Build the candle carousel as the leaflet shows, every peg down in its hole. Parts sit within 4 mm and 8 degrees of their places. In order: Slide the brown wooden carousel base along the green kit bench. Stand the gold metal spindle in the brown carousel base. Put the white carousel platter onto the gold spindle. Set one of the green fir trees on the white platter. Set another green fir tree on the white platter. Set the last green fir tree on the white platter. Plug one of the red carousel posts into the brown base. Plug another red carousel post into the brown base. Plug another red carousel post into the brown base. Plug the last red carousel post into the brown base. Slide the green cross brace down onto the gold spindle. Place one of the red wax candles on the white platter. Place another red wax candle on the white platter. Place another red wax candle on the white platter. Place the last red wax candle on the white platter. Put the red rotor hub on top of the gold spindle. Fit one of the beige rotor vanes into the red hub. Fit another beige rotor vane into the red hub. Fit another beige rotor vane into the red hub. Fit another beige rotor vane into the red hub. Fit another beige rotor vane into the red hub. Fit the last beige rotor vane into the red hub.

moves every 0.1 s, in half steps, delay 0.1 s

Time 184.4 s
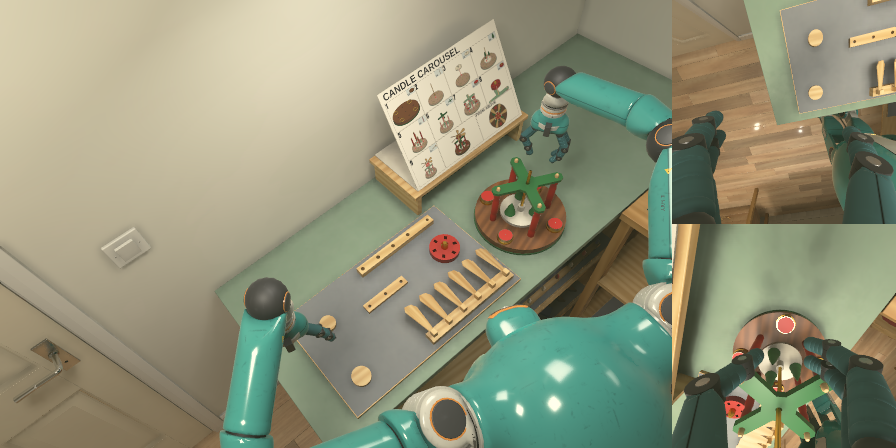C555 R599772486498600497593501463044t500469646i512530646m488530647e636703423 L446743344500600500593500536126t500575645i512426647m488426647e440711274

R429462456500444500500
R417470447500442500500e476470491
R414472442500442500500
R412472441500442500500
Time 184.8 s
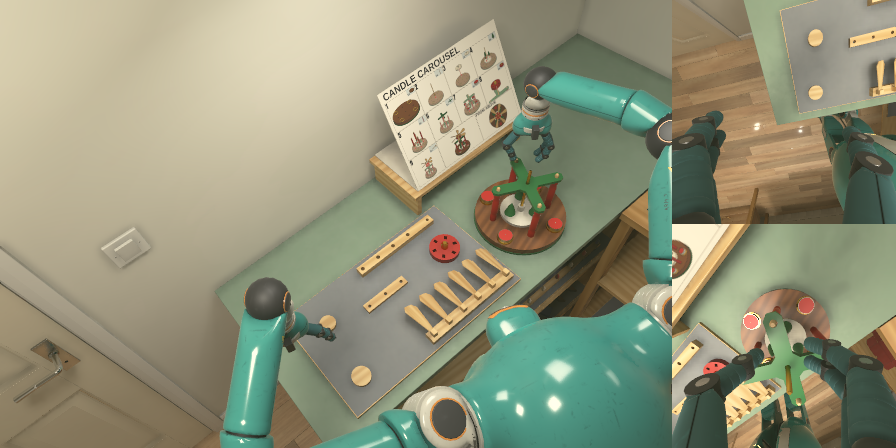C555 R583765475500600498600500505044t500469646i512530646m488530647e631697421 L446743344500600500593500536126t500575645i512426647m488426647e440711274

R414474442500444500500
R412474444500444500500
R414474442500444500500e455482494
R414474442500444500500e451482492
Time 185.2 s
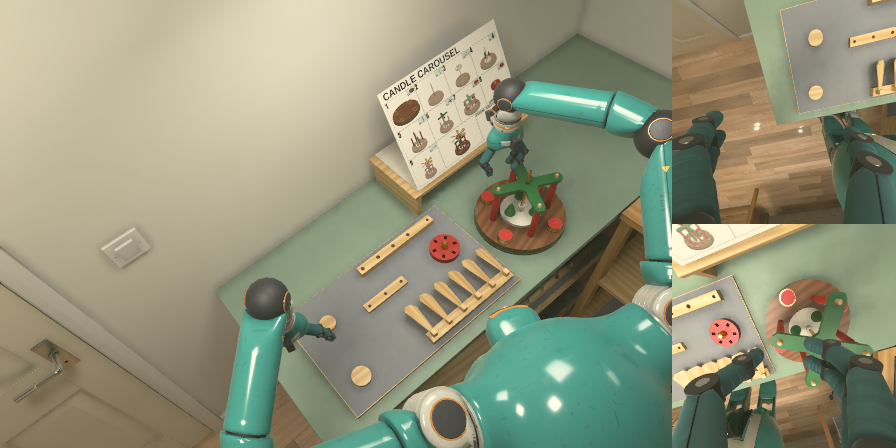C555 R564759463501600499589500546044t500469646i512530646m488530647e623694420 L446743344500600500593500536126t500575645i512426647m488426647e440711274

R414472442500444503500e450486493
R414476442500444503500e448490494
R413478445500442503500e444492492
R416486446500442500500
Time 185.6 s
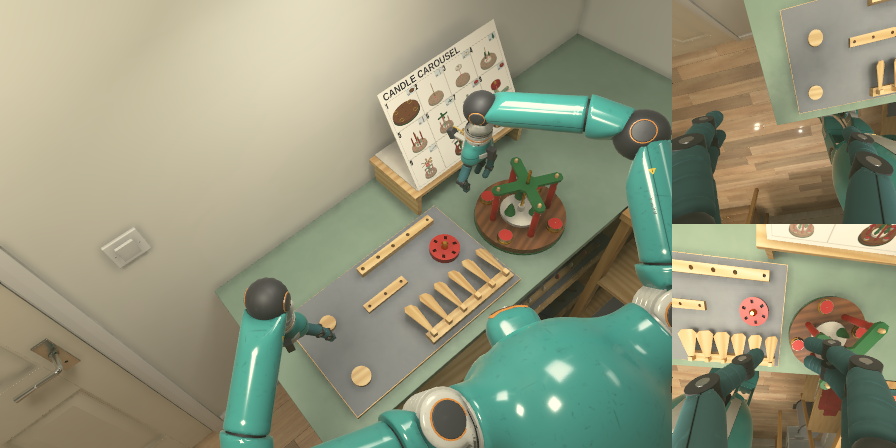C555 R545754451500600500562500579044t500469646i512530646m488530647e611691419 L446743344500600500593500536126t500575645i512426647m488426647e440711274

R428502452500450500500
R441532459498460501500
R463562475498478501500
R480580487
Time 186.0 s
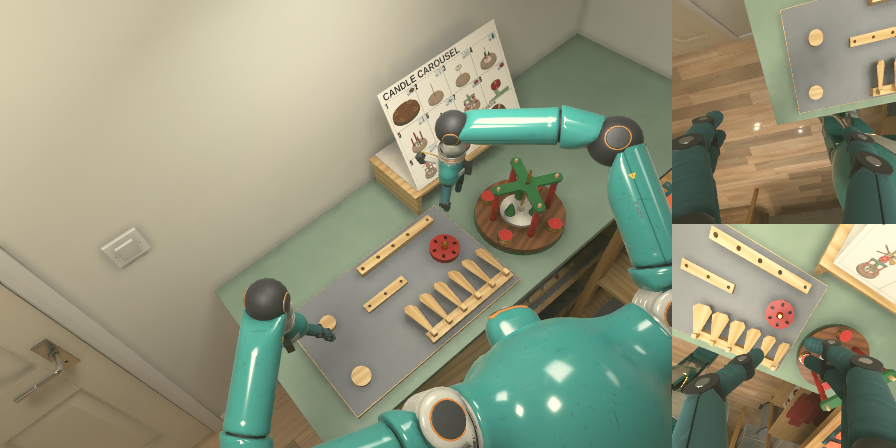C555 R532759442500600500536500593044t500469646i512530646m488530647e602695419 L446743344500600500593500536126t500575645i512426647m488426647e440711274

R495588496501500502500e492530513
R499588498e495530514
R500586500e495534514
R502590499498500501500e493542518
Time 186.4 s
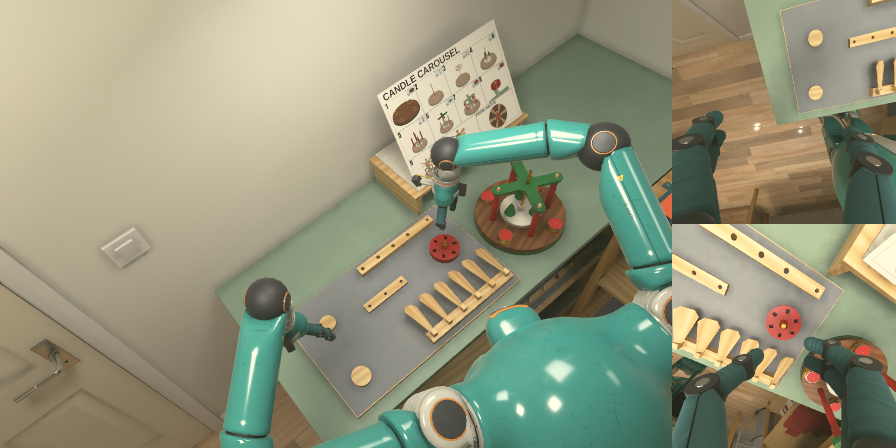C555 R531779441500600500536500593044t500469646i512530646m488530647e600702422 L446743344500600500593500536126t500575645i512426647m488426647e440711274

R500584500e492538513
R500586497e487540512
R499568498
R500550500
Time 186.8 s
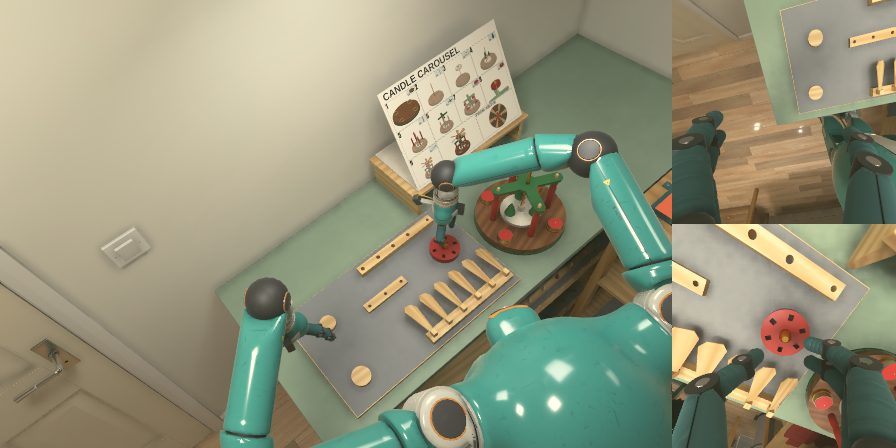C555 R531796441500600500536500593044t500469646i512530646m488530647e598710425 L446743344500600500593500536126t500575645i512426647m488426647e440711274

R500524500
hold
R500500500
hold
R501502502t500505500i500496500m500495500
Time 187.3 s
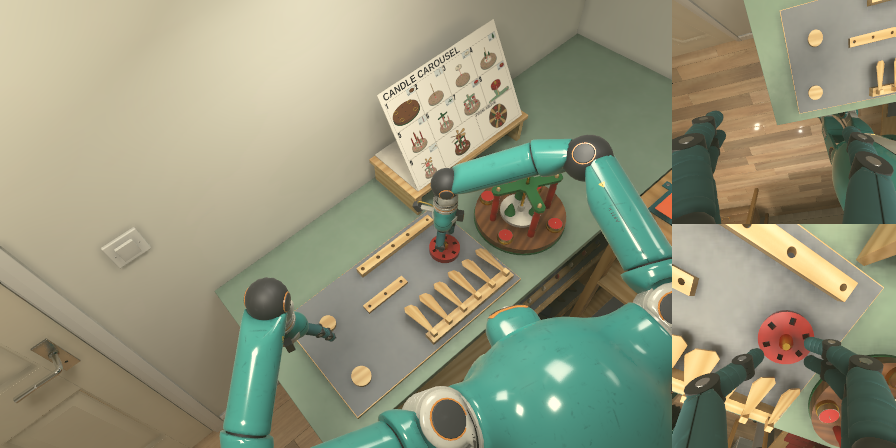C555 R531799441500600500536500593044t500469646i512530646m488530647e598712425 L446743344500600500593500536126t500575645i512426647m488426647e440711274

R501512502t500506500i500495500
R501522502t500506500m500495500
R503530500499498498500t500505500i500495500m500495500
R503532500i500495500m500496500
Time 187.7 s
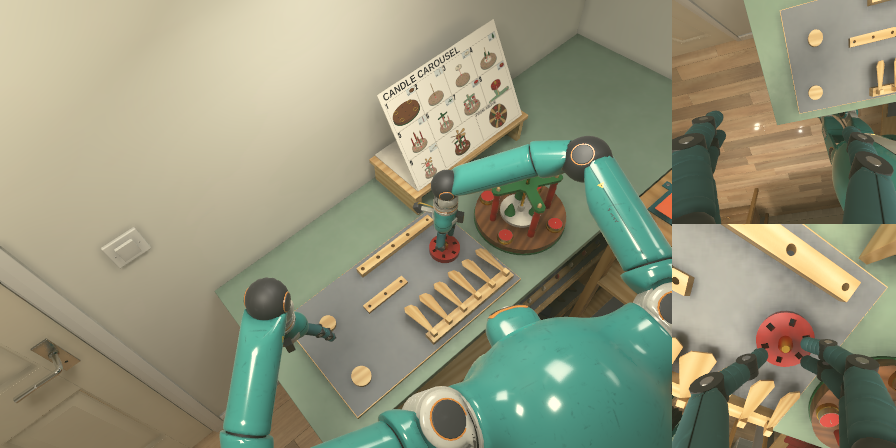C555 R531802442500600500536500593033t500475646i512525646m488525647e597715426 L446743344500600500593500536126t500575645i512426647m488426647e440711274

R500528500500500500500t500505498i500497499m500497499
R499520498t500501500i500498500m500498500
R499512498
hold
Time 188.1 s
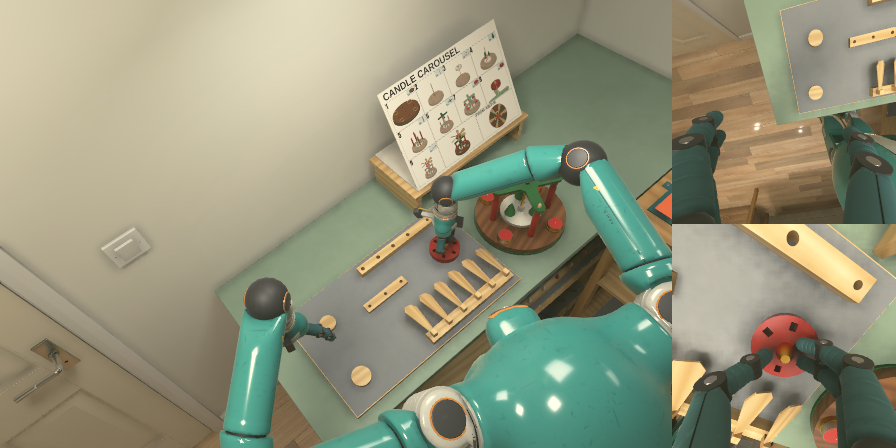C555 R532808442500600500536500593026t500479645i512521646m488521646e596717426 L446743344500600500593500536126t500575645i512426647m488426647e440711274

hold
hold
Rt500507500i500496501m500496501
Rt500505501
Ri500496501m500495501
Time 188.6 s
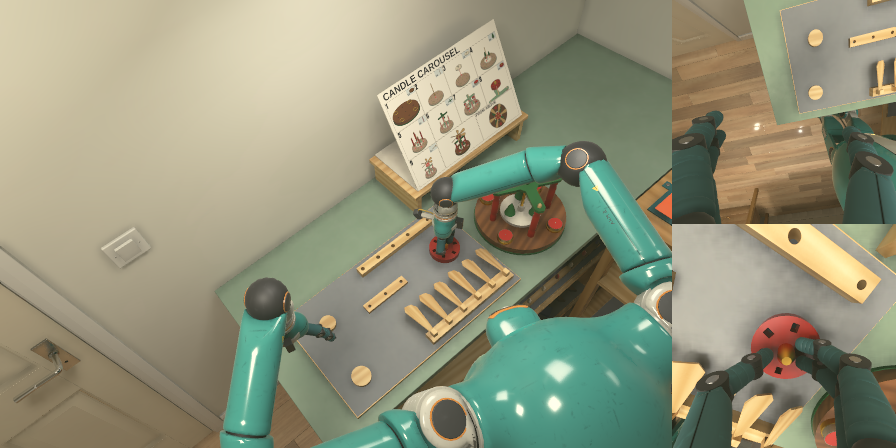C555 R532808442500600500536500593019t500483646i512519647m488519648e596717426 L446743344500600500593500536126t500575645i512426647m488426647e440711274

Ri500496501m500495500
Rt500501501i500495500m500494500
Rt500502500i500494499m500495499
Rt500503500i500493498
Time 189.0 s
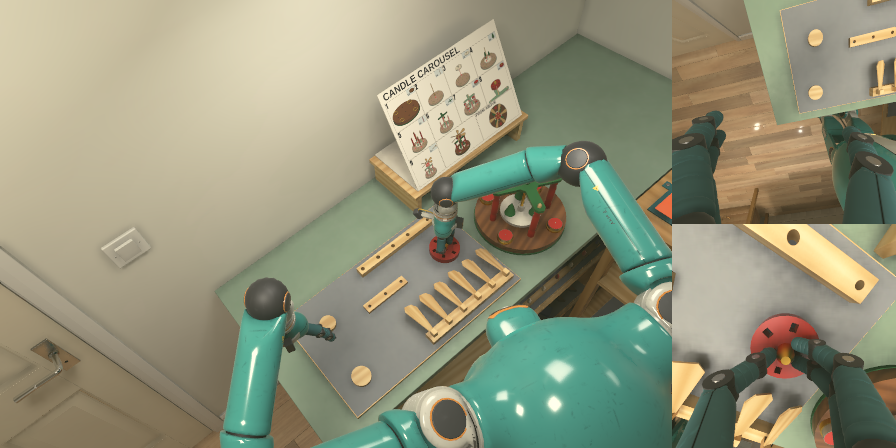C555 R532807442500600500536500593014t500484647i512514648m488515648e596717426 L446743344500600500593500536126t500575645i512426647m488426647e440711274

Ri500494498m500496499
Ri500493498
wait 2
R502490499
R500474500i500499499m500496499
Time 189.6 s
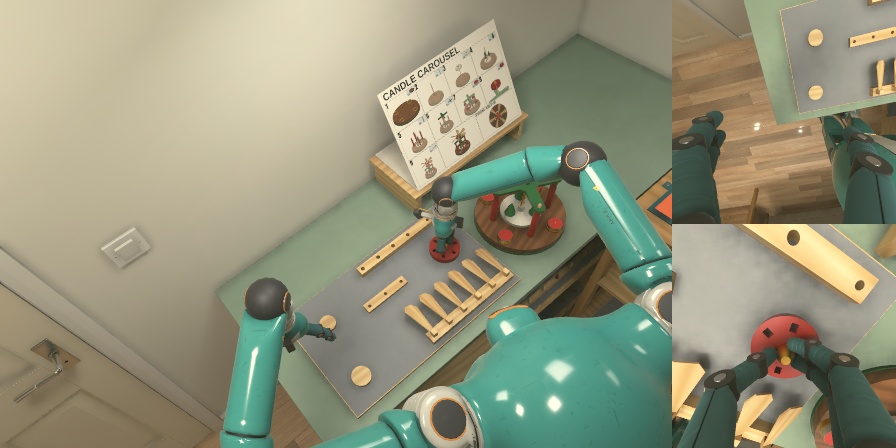C555 R532807441500600500536500593012t500483647i512511647m488514648e597717426 L446743344500600500593500536126t500575645i512426647m488426647e440711274

R500456503i500500499e505470494
R504446502i500501499e510466493
R515438506500494500500m500496500e521464494
R525430513500488500500e535464496
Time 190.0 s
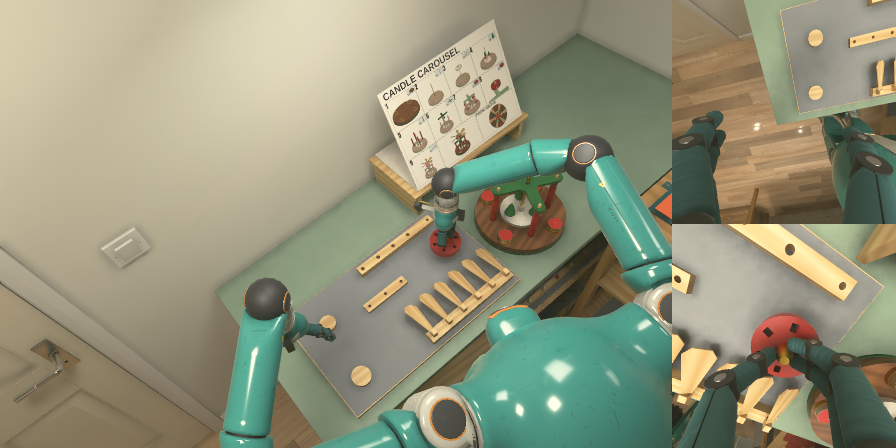C555 R533796442500600500534500594013t500483647i512512646m488514648e600710425 L446743344500600500593500536126t500575645i512426647m488426647e440711274

R545426523499476498500i500498499m500496499e552464499
R563422530499466498500e564464499
R572422536499462498500e570468497
R572422536499462498500e570472492
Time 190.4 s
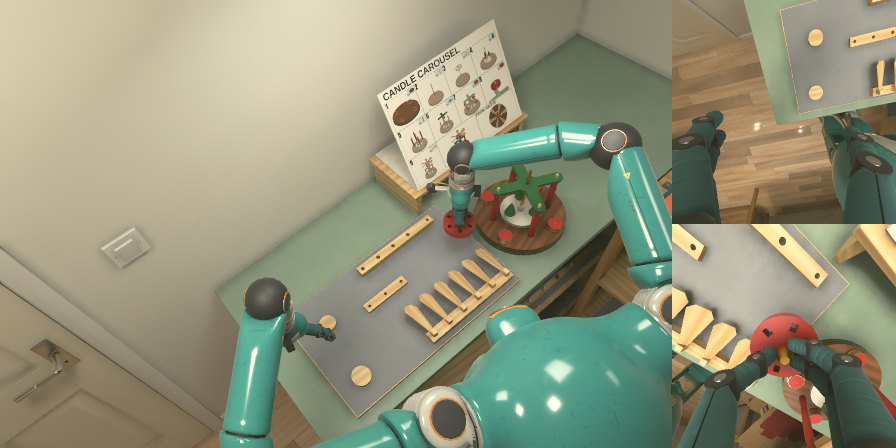C555 R545779448500600500513500599012t500483647i512512646m488513649e613703424 L446743344500600500593500536126t500575645i512426647m488426647e440711274

R574424534499462498500e566476490
R571424534499464498500e562478488
R565428533500466497500e553482487
R560438530500468497500e544486489
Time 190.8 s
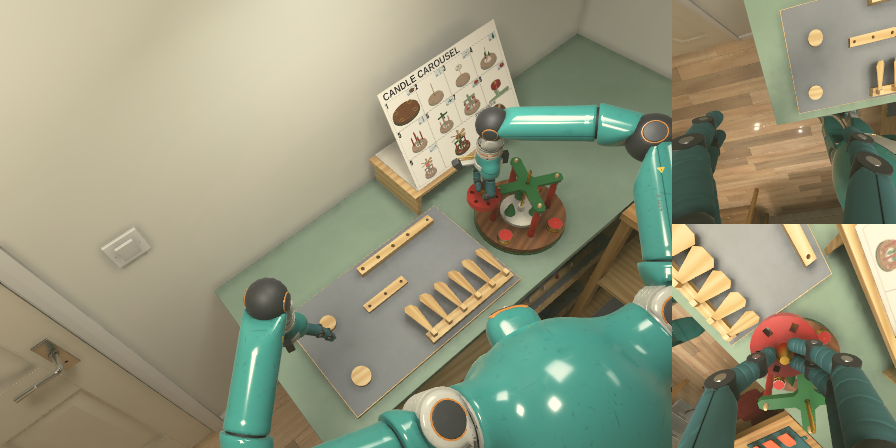C555 R561763455501600500486500599012t500483647i512512646m488513649e626698422 L446743344500600500593500536126t500575645i512426647m488426647e440710274

R545450523500476500500e533488490
R529470515499484498500
R513482508
hold
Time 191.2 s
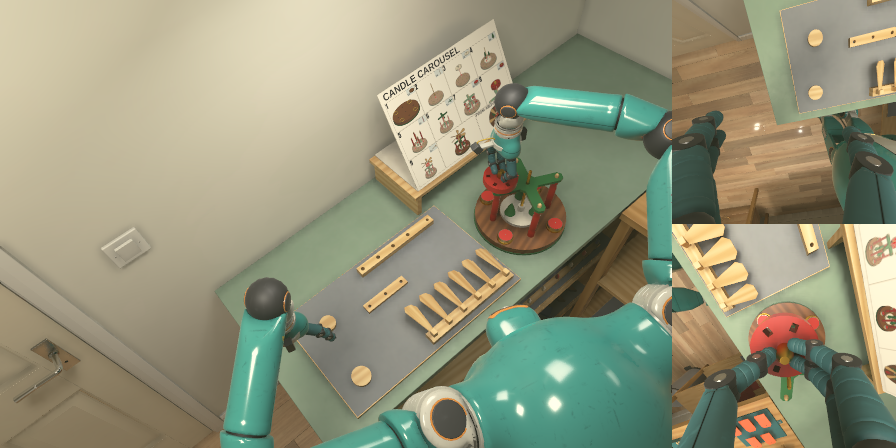C555 R568756459501600500473500596012t500483647i512512646m488513649e631696421 L446743344500600500593500536126t500575645i512426647m488426647e440711274

hold
hold
R512500503
R526500508500498500500
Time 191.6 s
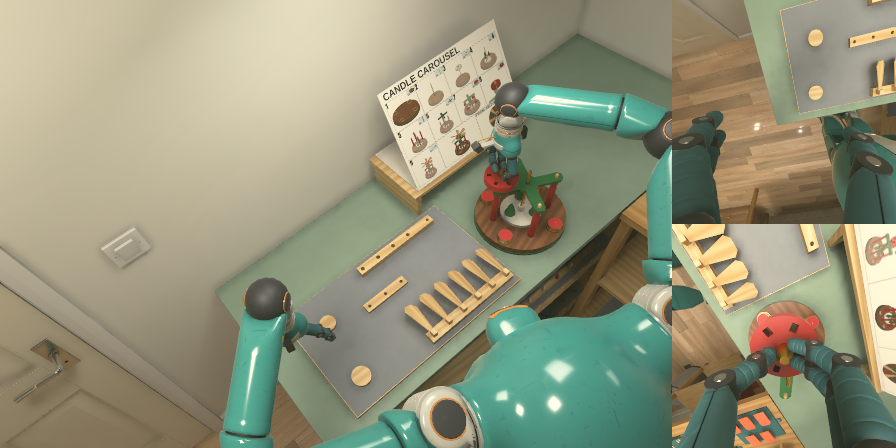C555 R569756459502600501473500596012t500483647i512512646m488513649e631696421 L446743344500600500593500536126t500575645i512426647m488426647e440711274

R540502513
R548502517499498498500
R553500517500496497500
R553500517
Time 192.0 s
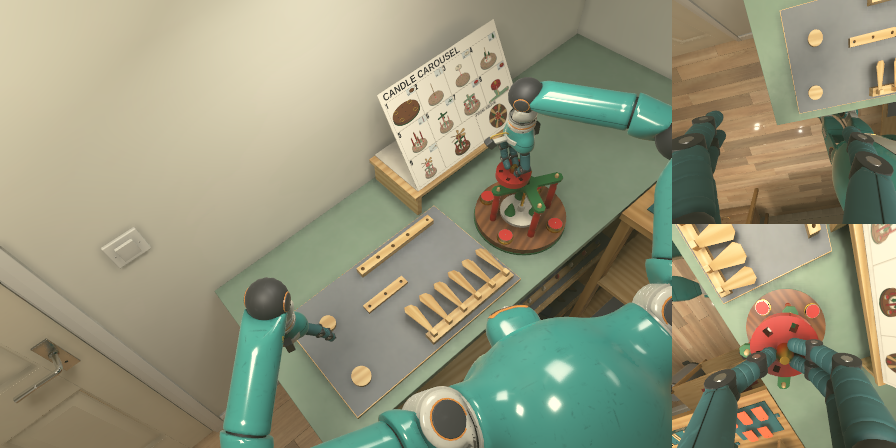C555 R578756462502600501471500596012t500483647i512512646m488513649e638698420 L446743344500600500593500536126t500575645i512426647m488426647e440711274

R548500514500498497500
R540502513499498498500e521498491
R527504509
R514506505
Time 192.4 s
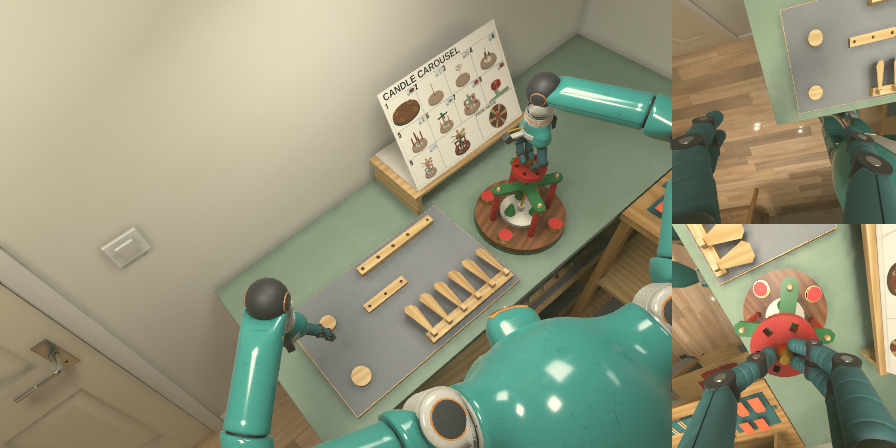C555 R587756465503600501470500595012t500483647i512512646m488513649e643698418 L446743344500600500593500536126t500575645i512426647m488426647e440711274

R504508502
R500508500
R500510500
R500510500
